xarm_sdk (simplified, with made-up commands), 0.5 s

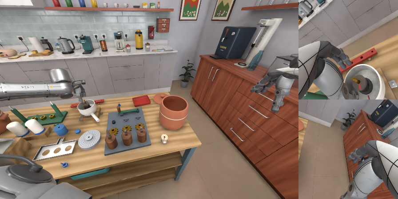R 567 -291 372, 0 0 -100, 100 0 0, 104, tips 9 -10 133, 25 112 135, 7 113 135, -11 113 131. L 535 642 175, -1 0 -100, -76 -65 1, 62, tips 12 -12 134, 26 -90 135, 7 -91 135, -11 -44 71. Base. Head 18 38. Camera 137 27 611, 75 24 -62, 31 -95 0
right.set_servo_cartesian([567.3, -290.6, 372.1, -179.8, 0.0, 90.1])
right.set_gripper_position(850)
right.move_thumb(8.8, -9.9, 133.1)
right.move_index(24.9, 112.2, 134.9)
right.move_middle(6.5, 112.7, 135.3)
right.move_ring(-11.4, 113.1, 131.3)
left.set_servo_cartesian([534.9, 642.3, 175.0, 179.6, 0.0, -49.5])
left.set_gripper_position(511)
left.move_thumb(12.2, -11.6, 133.7)
left.move_index(26.1, -89.7, 135.2)
left.move_middle(7.1, -90.6, 135.5)
left.move_ring(-10.6, -43.7, 70.9)
base.move(0.0, 0.0, 0.0)
head.move(18.0, 38.1)

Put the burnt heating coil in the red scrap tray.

right.set_servo_cartesian([567.1, -290.2, 372.3, -179.9, -0.1, 90.0])
left.set_servo_cartesian([537.0, 642.0, 121.3, 179.9, 0.0, -49.5])
left.move_thumb(12.3, -11.4, 133.7)
left.move_index(26.1, -89.9, 135.2)
left.move_middle(7.2, -90.4, 135.5)
left.move_ring(-10.5, -43.7, 70.8)
